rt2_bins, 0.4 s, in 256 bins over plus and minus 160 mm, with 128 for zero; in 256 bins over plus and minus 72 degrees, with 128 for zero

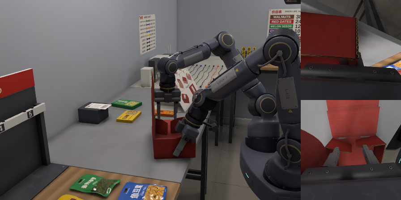R 496 -107 87, 2 0 -100, -99 -12 -2, 60. L 459 113 27, 45 5 -89, -10 99 0, 10. Base. Camera 477 1136 545, 7 -95 -29, -100 -7 -2

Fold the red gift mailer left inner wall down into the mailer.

0 128 128 128 128 128 128 116 128 128 125 128 128 128 235 128 128 128
